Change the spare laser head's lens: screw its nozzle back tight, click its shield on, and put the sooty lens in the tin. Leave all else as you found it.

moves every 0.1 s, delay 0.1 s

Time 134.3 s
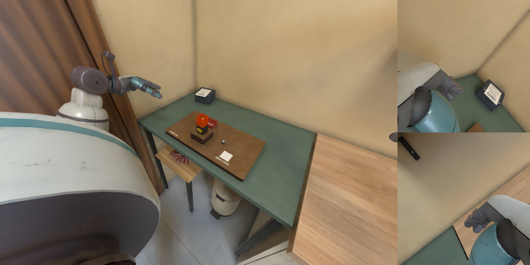C542 R618550304463553576593526527119t521486652i530630654m506630655e622600176 L450568401585549519531482406119t521513652i530370654m506370654e384630300

hold
B500497503
B500490509
B500482517
B500476522
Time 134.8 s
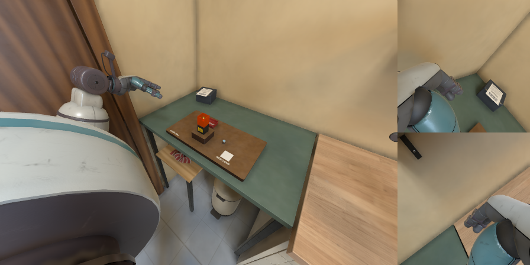C542 R618550304463553576593526527119t521486652i530630654m506630655e622600175 L451569401585549518531482407119t521513652i530370654m506370654e384630300

B501475523
B501479519
B500489511
hold
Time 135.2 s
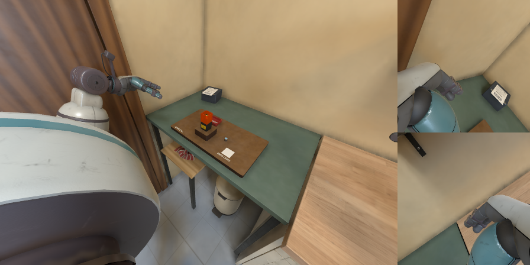C541 R618551304463553577593526527119t521486652i530630654m506630655e621600177 L450568401585550519531483406119t521514652i530370654m506370654e383630301

B500500500
B500499501
B500497503
B500496504
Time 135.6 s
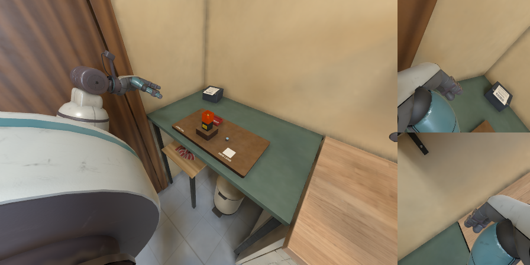C542 R618550304463553576593526527119t521486652i530630654m506630655e622600176 L450568401585549519531482406119t521514652i530370654m506370654e384630300

B500495504
B500494505
B500493506
B500492507
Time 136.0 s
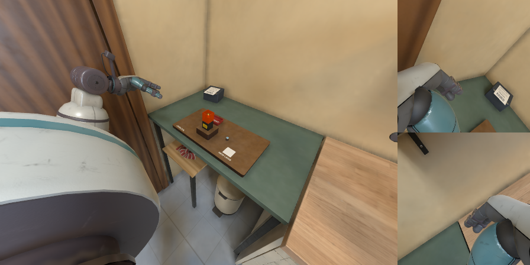C542 R619550304463553576593526527119t521486652i530630654m506630655e622600176 L450568401585549519531482407119t521514652i530370654m506370654e384630301

B500492508
B500491509
B500491509
B500490509
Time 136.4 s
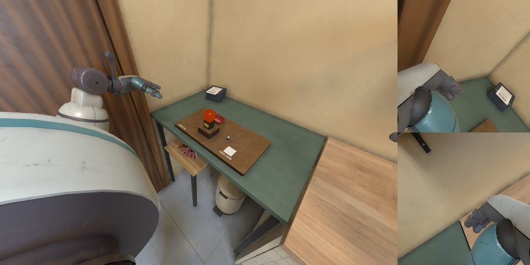C542 R618550304463553576593526527119t521486652i530630654m506630655e621600176 L450568401585549519531482406119t521514652i530370654m506370654e384630301

B500490510
B500489510
B501489510
B501488510
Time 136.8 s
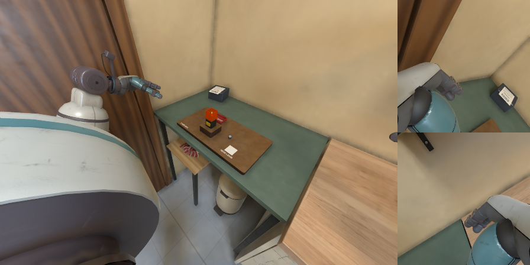C542 R618550304463553576593526527119t521486652i530630654m506630655e621600176 L450568401585549519531482406119t521514652i530370654m506370654e384630301

B500488511
B500489511
B500489511
B500489510
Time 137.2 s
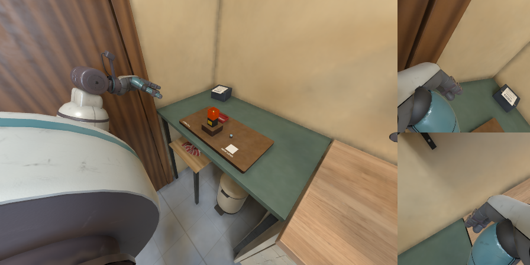C541 R618550304463553576593526527119t521486652i530630654m506630655e621600176 L450568401585549519531482406119t521514652i530370654m506370654e384630301

B500489510
B500489510
B500490510
B500490509
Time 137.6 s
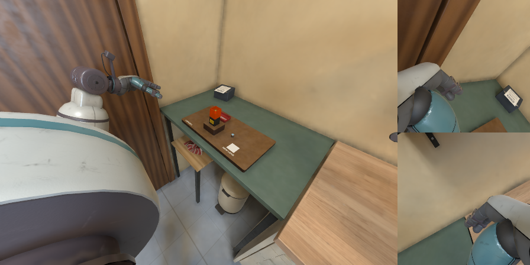C542 R618550304463553576593526527119t521486652i530630654m506630655e621600176 L450568401585549519531482406119t521514652i530370654m506370654e384630301

B500491509
B500491508
B500492507
B500493506
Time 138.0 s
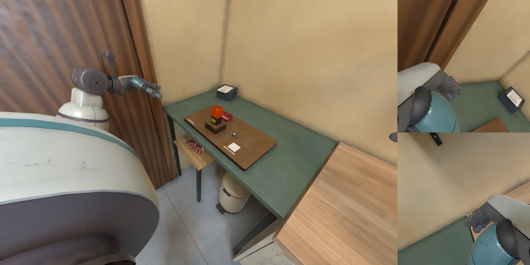C542 R618550304463553576593526527119t521486652i530630654m506630655e622600176 L450568401585549519531482406119t521514652i530370654m506370654e384630300

B500494506
B500495505
B500496504
B500497503
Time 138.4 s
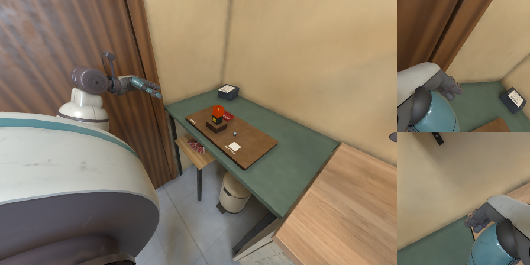C542 R618550304463553576593526527119t521486652i530630654m506630655e622600176 L450568401585549519531482406119t521514652i530370654m506370654e384630301

B500497503
hold
hold
hold
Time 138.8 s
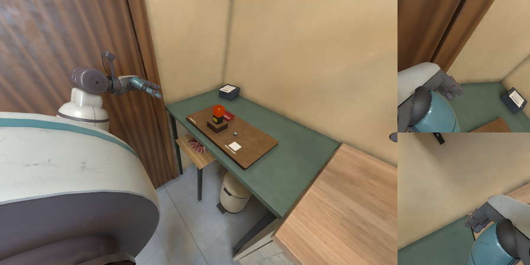C541 R618550304463553576593526527119t521486652i530630654m506630655e622600176 L450568401585549519531482406119t521514652i530370654m506370654e384630301

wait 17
Li501500500
Li502500500m501500500
Li503500500m502500500
Lm503500500
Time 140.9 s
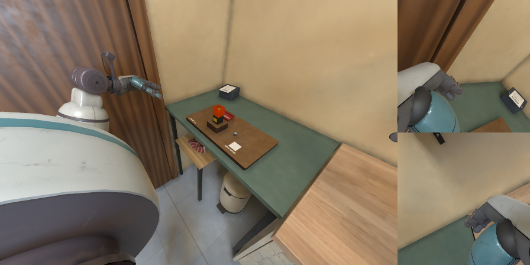C542 R618550304463553576593526527119t521486652i530630654m506630655e622600176 L450568401585549519531482406119t521514652i532371654m507370654e384630300

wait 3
Li501500500
R498500501499499500500t500502501i500498501m500498500 L501500500t500498501i501505501m500502500
R491501505494497498500t500505501i500495501m500494500 L506502501501503502500t500495501i500508501m500506500
R481503511489495496500t500508501i500492501m500491500 L513504502502506504500t500492501i500510500m500509500
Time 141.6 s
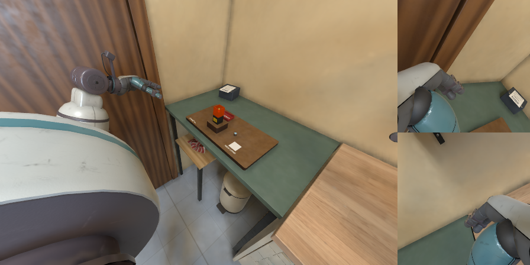C542 R618550304463553576593526527119t521487652i530629654m506630654e622600176 L451568401585549519531482407119t521513652i534372654m509370654e384630301

R466506522483490494500t500510501i500491500m500490500 L522507504503511507500t500490501i500510500m500510500
R454510531479486493500t500510500i500490500m500490500e514461551 L530508505504515509500t500488501i500510500m500510500
R447511538480485493500t500511500i500490500m500489500e515451549 L536510506505518510500i500510500m500511500
R447514541484487494500t500511500i500490500m500489500e513448542 L540511505506520509500i500511500m500511500
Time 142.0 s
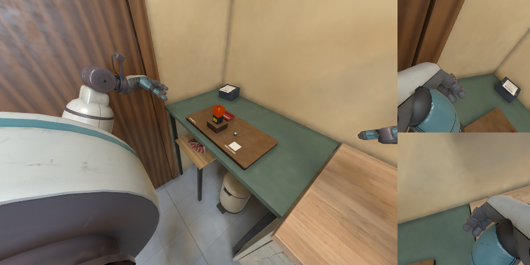C541 R603554313458573554590526535096t522500653i530616655m506617654e628584195 L461571402581558507515490402094t522499656i533387655m509384654e381624307

R449515541490489496500t500511500i500489500m500489500e503465543 L541511504505522508500t500499498i500510500m500511500
R450516542495490498500t500501500i500501500m500499500e492487547 L542511504504523507500t500496499i500505500m500505500
R451517544500491499500t500512500i500493500m500496500e485504547 L542511506504523506500t500492499i500503500m500505500
R452518547503492499500t500499500i500498500m500498500e482511543 L542512506503523504500t500490500m500504500
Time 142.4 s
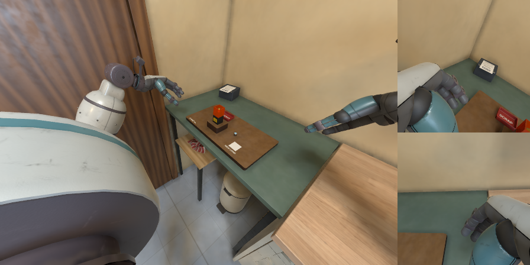C541 R584561327456581538586526544076t522510653i530606655m506606654e628575209 L475576403574567489489496401080t522496653i533397655m509395654e381619315

R453519547507494500500t500503500m500495500e480516538 L541513506502523502500t500495500i500504500
R454518546510496500500i500499500m500499500 L541511505502524501500t501481499i499511499m500512498
R456520546512497500500t501520498i500488499m500494499 L542512505501524499500t500498500i501500500m500501500
R457519547515498501500t500500499i500499500m500498500 L543511506500524498500t500492500i500501500m500503500
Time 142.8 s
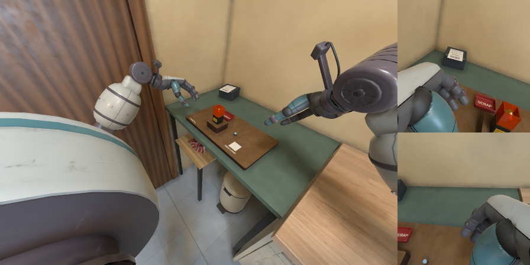C542 R562569348453579540581521554070t522513653i530603655m506604655e617582229 L494582404561571465453497412056t522481653i533405654m509403654e385609332

R457520549517499501500t500504500i500497500m500497500e472531523 L541512506499523497500t499506500i501494500m500495501
R458520548518500501500t499492500i500504500m500501500e471531520 L539512505498521496500i500497500
R462518544518501501500e470532517 L533510504498517495500
R467516538517501502500t500496500i500502500m500501500e470533513 L527507504498514496500
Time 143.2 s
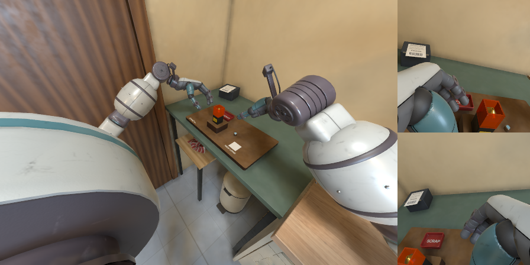C542 R545577369452569555580509559063t521517653i530600655m506601654e606594239 L510587405549568446428498431064t521484653i534400654m509400654e394603345

R476511528514501502500e476527509 L519505502499510496500
R485508518510501501500e484519504 L513503501499506497500
R494504508 L506502500
hold
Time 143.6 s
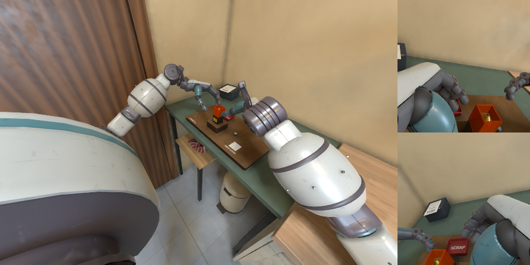C542 R536580379452559565580501559067t521514653i530601655m506602654e599600242 L516589406545565439419499441065t521485653i534399654m509399654e399602349

hold
hold
R492509510t500503500i500498500m500498500 L505509495t500497500i500502500m500502500
R484514522500500501500t500506500i500495500m500495500 L511518490t500494500i500505500m500505500
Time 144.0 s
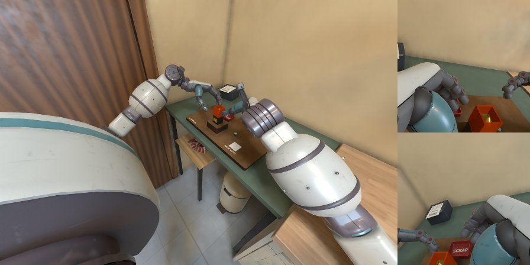C542 R536580380452558566581499559067t521514653i530601655m506602654e599600242 L517590406545565438419500441065t521485653i534399654m509399654e399602349

R501499499500500500500 L498496502
R501500499t500505500i500495500m500495500 Lt500495500i500505500m500505500
Rt500504500i500495500m500495500 L495486506t500496500i500505500m500505500
Ri500495500m500495500 Li500505500m500505500
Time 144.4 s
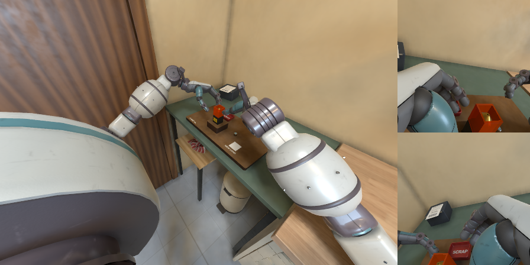C541 R536579380453558566581498559055t522521653i530595655m506596654e599600242 L517589406545565439419500441053t521479653i534405654m509405654e399603349

Rt500503500i500495500m500495500 Lt500497500i500505500m500505500
R501500500500500500500t500503500i500495500m500495500e503496500 Lt500497500i500505500m500505500
Rt500504500i500495500m500495500e507490500 Lt500497500i500505500m500505500
Rt500504500i500495500m500495500e511484500 Lt500496500i500505500m500505500
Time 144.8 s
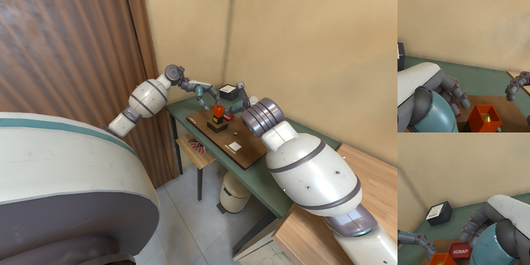C541 R536579380453558566581499559046t522524653i530590655m506590654e599600242 L517589406545565439419500441044t521476653i534411654m509411654e399602349

Rt500504500i500495500m500496500e510485499 Lt500496500i500505500m500505500
Rt500504500i500495500m500496500 Lt500496500i500505500m500505500
Rt500504500i500495500m500496500 Lt500496500i500505500m500505500
Rt500504500i500494500m500496500 Lt500496500i500505500m500505500
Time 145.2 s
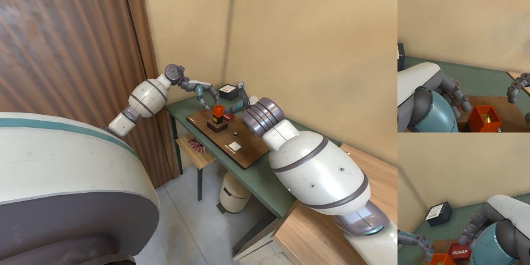C542 R536579380453558567581498559036t522528653i530583655m506585654e603595242 L517589406545565439419500441034t522471653i534417655m509417654e399602349

Rt499504500i500494500m500496500 Lt500496500i500505500m500505500
R500500500t499504500i500494500m500496500 Lt500496500i500505500m500505500
Rt500504500i500494500m500496500 Lt500496500i500505500m500505500
Rt500505500i500494500m500495500 Lt500495500i500505500m500505500
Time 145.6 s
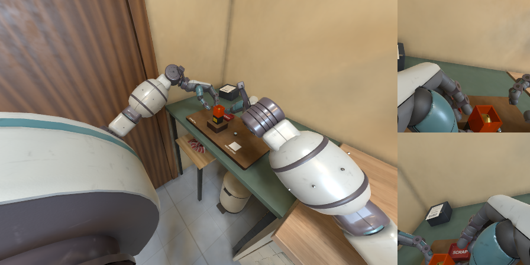C542 R536579380453558566581498559025t521533653i530576655m506580654e603595242 L517589406545565439419500441023t522467653i534423655m509423655e399602349

Rt500505500i500494500m500495500 Lt500495500i500505500m500505500
Rt500505500i500494500m500495500 Lt499495500i500505500m500505500
Rt500505500i500494500m500495500 Lt499495500i500505500m500505500
Rt500505500i500495499m500495500 Lt500495500i500505500m500505500
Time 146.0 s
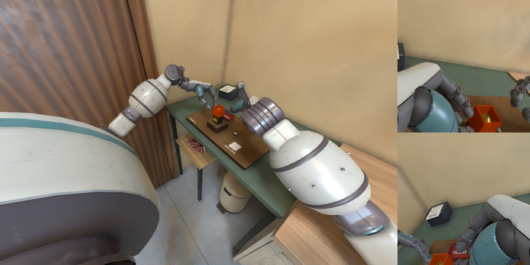C542 R536579380453558566581498559013t521538653i530569655m506574654e603595242 L517589406545565439419500441011t522461653i534429655m509429655e399602349

Rt500505500m500495500 Lt500495500i500505500m500505500
Rt500505500m500495500 Lt500495500
Rt500505500m500495500 Lt500495500
Rt500505500e509485500 Lt500495500
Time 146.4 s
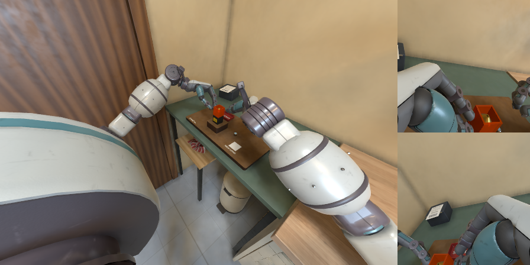C542 R536579380453558566581498559001t522544653i530564654m506568654e603595242 L517589406545565439419500441000t521455653i534435655m509435655e399602349

Rt500505500e517471500 Lt500495500
Rt500501500e520464500 Lt500495499i499503499m500502499
Rt501512495i500492497m500496498e518464500 Lt502481493i498510496m499509495
Rt503527488i499482492m500491495e516462500 Lt503473488i496514494m499513493
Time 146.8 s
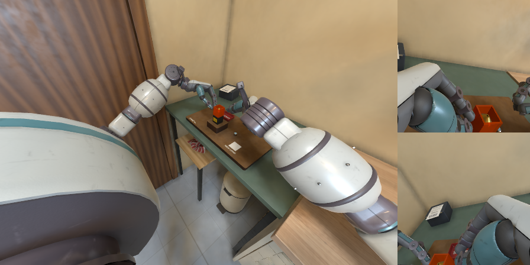C542 R536579380453558567581498559000t522548654i530565654m506564654e608586242 L517589406545565439419500441000t522450653i534436655m509436655e399602349

R500499500t504530486i499479491m501490495e514462501
Rt503521491i499484493m501495497e513463500 Lt502483493i498508496m499507496
Rt502513495i501490496m500499500e511462501 Lt501491496i500505498m499503498
Rt501506498i502495498m499501501e509460502 Lt500499499i501501500m499500500
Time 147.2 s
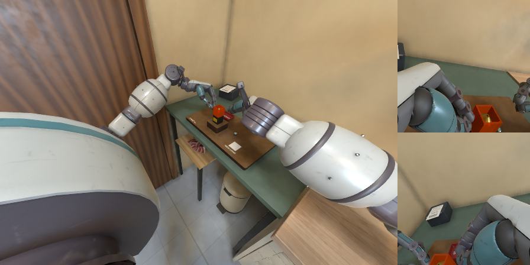C542 R536579380453558567581498559000t520552652i528564654m507560652e614571242 L517589406545565439419500441000t522447652i533437654m509438653e399602349

Rt501498500i502500500m499503502e507467501 Lt499503500i500499501m500498501
Rt500498500i501500500 Li500499500
hold
Rm500501500
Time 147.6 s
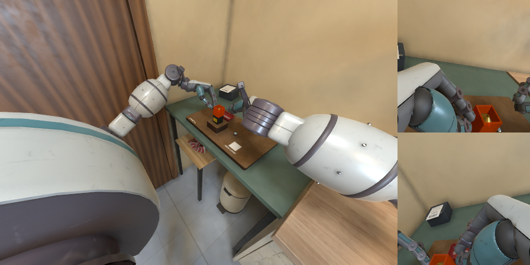C542 R536579380453558567581498559000t521549652i530565654m506563654e617559243 L517589406545565439419500441000t521450652i534436655m508437654e399602349

Rt502516494i499490496m501495497
Rt504532485i499479490m501490494 Lt499499500i500501500
Rt506536480i498476487m501488493
Rt504518490i502491494m500501498 Lt499508501i501492501m501491501
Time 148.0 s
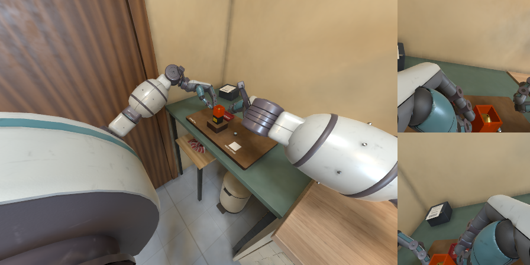C542 R536579380453558566581499559000t519552651i528564654m506561653e617559243 L517589406545565439419500441000t521450652i534436654m508436654e399602349

Rt503484501i505515502m499520503 Lt499524502i502479502m501478502
Rt501458503i503540503m499533503 Lt499534501i502468501m500467501
Rt499456504i502536503m500534503 Lt500528500i500472500m500475500
Rt499472501i500525500m501523500 Li498482499m500483499
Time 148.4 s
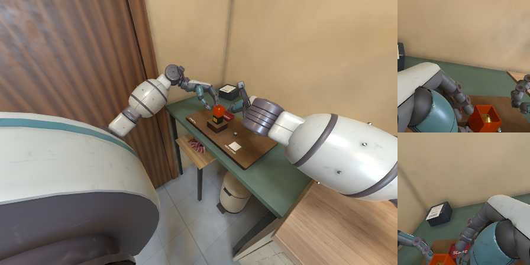C542 R536579380453558566581499559018t521540651i531579656m505579655e617559243 L517589406545565439419500441033t520470654i536417656m509416656e399602349

Rt500491499m501511499 Lt501506499
Rt501499500i498502499 Li498497499
Lt501500500
Rt501501501
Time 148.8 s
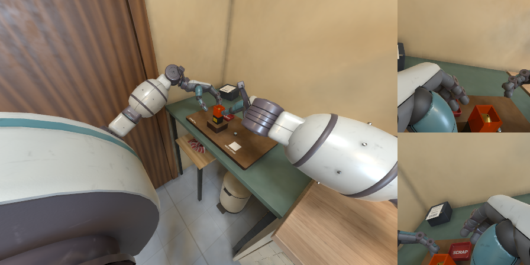C542 R536579380453558566581499559070t520512653i530603655m505602655e617559243 L517589406545565439419500441066t521485653i534399655m509399655e399602349

Rt501501500i500499499
hold
Rt500501500
Rt500501500
Ri500499500
R499500501t500502500i500498500m500498500 L501501499t500498500i500502500m500502499
R495503507t500505500i500495500m500495500e496501506 L503506497t500495500i500505500m500506499
R490508513500500501500t500505500i500495500e490504513 L506512495t500495500m500505500
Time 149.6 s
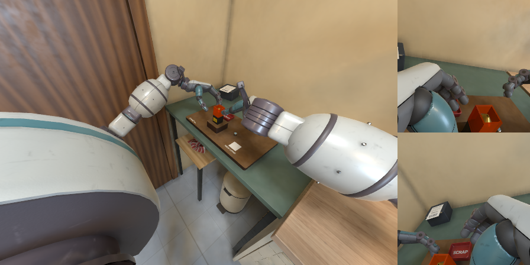C542 R536579380453558566581499559066t521515653i530601654m505601655e616559243 L517590406545565439419500441064t521484653i533399655m509400654e399602349

R483515522t500505500i500495500m500495500e484509520 L510519490t500495500i500505500m500505500
R481519527500500501500t500504500i500495500m500495500e480513523 L512522487t500496500i500505500m500505500
R482518524t500504500i500495500m500495500e480512522 L511519486t500496500i500505500m500505500
R487515518t500503500i500495500m500495500e485509516 L509513488t500496500i500505500m500505500
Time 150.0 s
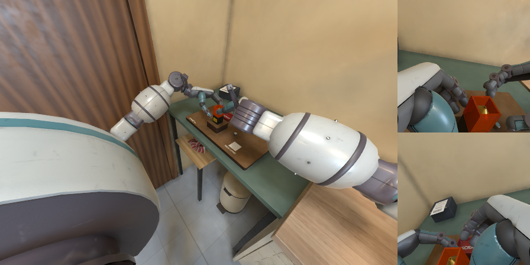C542 R529586390452558566581500559052t521521653i530593654m505593655e609563252 L521598401545565438419500441050t521478653i533407655m509408654e400607346

R490510512t500504500i500495500m500495500e489507511 L507509490t500496500i500505500m500505500
R493508508i500495500m500495500e492506507 L505508492t500496500i500505500m500505500
Rt500504500i500495500m500495500 L503504496t500496500i500505500m500505500
R499502502t500504500i500495500m500495500 Lt500496500i500505500m500505500
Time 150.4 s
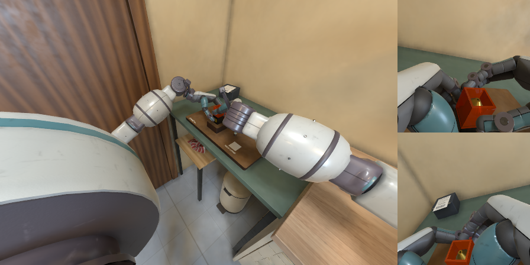C542 R526589394452557566581500559043t521525653i530588654m505587654e605565256 L523601398545565439419500441041t522474653i533412655m509413654e400609344

Rt500504500i500496500m500495500 Lt500496500i501500500m500499500
Rt500499500i500495500m500495500 Lt500499500i500501500m500501500
Ri500495500m501500500 Lt501484496i499508498m499508497
Rt501517497i499491498m501495498 Lt503467490i498517495m499517494
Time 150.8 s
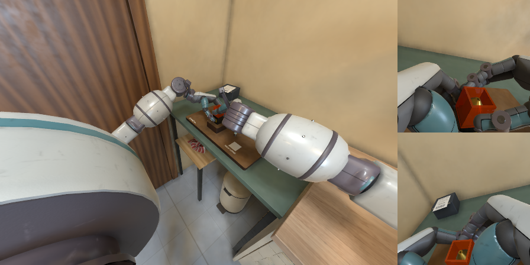C542 R526589394452557566581500559038t521525653i530583655m505583655e605565256 L524601398545565439419500441038t522472653i533414655m509414655e400609344

Rt503535490i499482494m501491496 Lt505455483i498523493m499522491
Rt505547483i499473489m500486494 Lt504462487i498519495m499519493
Rm500485494 Lt504465488m499518493
Rt505545483i500471489m501484494 Lt504461485i498521493m499520492
R500499500 L500500500t504461486i498521494
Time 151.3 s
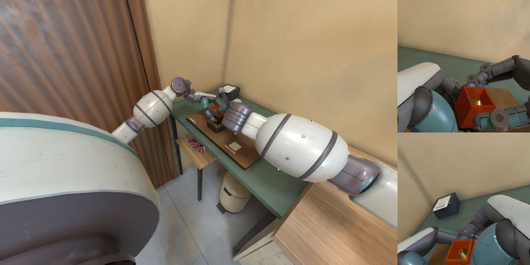C542 R526589395452557566581500559033t521529653i529582654m505583654e605565256 L524601398545565439419500441033t521469653i533416655m509415654e400609344

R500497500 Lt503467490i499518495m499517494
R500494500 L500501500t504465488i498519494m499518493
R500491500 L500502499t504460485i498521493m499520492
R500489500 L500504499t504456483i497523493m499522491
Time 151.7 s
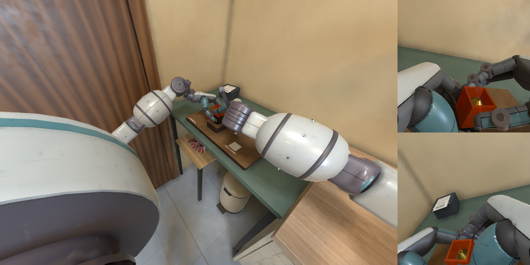C542 R526588394452557566581500559033t521529653i531582654m507583654e605565256 L524602398545565439419500441033t522470653i534416654m509416654e400609344

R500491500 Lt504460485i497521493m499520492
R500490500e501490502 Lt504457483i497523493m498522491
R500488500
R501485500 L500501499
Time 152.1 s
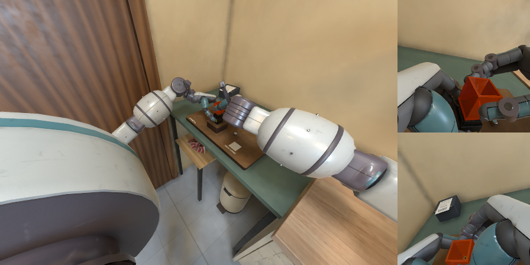C542 R525583394452557566581500559033t521529653i531582654m507583654e605562256 L524602398545565439419500441033t522469653i533416654m509416654e400610344

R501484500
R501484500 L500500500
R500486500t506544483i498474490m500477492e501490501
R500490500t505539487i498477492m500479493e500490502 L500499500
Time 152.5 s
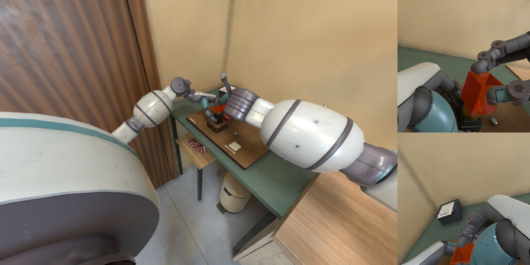C542 R526577394452557566581500559029t521532652i532578654m506585655e606559257 L524601398545565439419500441033t522469653i533416655m509416654e400609344

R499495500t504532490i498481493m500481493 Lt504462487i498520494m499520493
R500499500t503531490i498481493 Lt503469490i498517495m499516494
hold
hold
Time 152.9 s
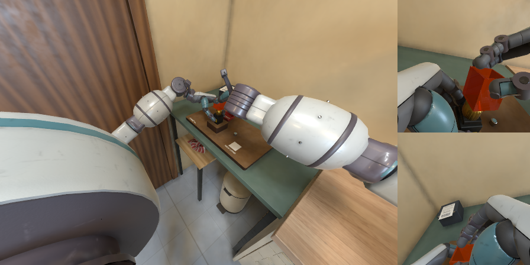C542 R526575394452557566581500559029t523532653i531578654m504584656e606556257 L524601398545565439419500441033t522469653i533416655m509415654e400609344

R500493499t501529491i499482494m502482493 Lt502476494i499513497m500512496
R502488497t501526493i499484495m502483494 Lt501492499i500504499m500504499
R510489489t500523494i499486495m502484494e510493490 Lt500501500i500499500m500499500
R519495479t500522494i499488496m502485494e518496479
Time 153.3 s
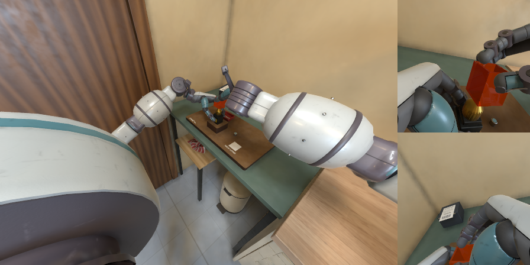C542 R526572393452557566581500559029t523531653i531578654m505583656e607555257 L524601398545565439419500441035t521471653i534415655m509415655e400609344

R528500470t500522495i499489497m501486495e525499469 Li500499500m500499500
R532504464501500499500t500521495i499490497m501487495e528505461 Lt500500499i500499500m500499500
R533512463502500498500t500523494i499489496m501486494e527510458 Lt500502500i500497500m500497500
R532517464503501496500t500526493i499488496m502485494e524512458 L500498500t500506500i500493500m500493500
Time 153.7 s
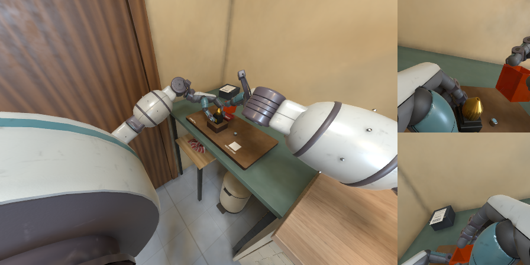C542 R539574379453557567581497559030t523530653i531577654m505583656e618556241 L524601398545565439419500441040t521473653i534413655m509412655e400609344

R531523465504501495500t500528492i499486495m502484494e521518457 L500493500t500505500i500495500m500495500
R529526466504501494500e518521457 L500483500502501501500t500502500i500498500m500498500
R529528467504501494500t500527492i499487495e515523457 L499470501505501504500
R528528467505501494500e513523456 L498460502509501506500
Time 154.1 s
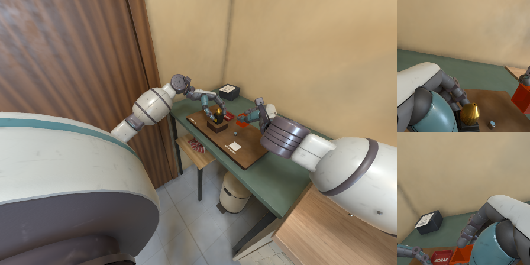C542 R551582367458557571581489557029t523531653i531577654m506583656e625562227 L524597398544566440419500441048t521477653i534408655m509408655e400608345

R527530469505501495500e510524457 L498459502514506504500
R524531473504501495500e507524461 L499465501518513499500
R517535480502501496500e502525470 L501478500521523492500t500499501
R511534488e498524479 L502490499523532488500
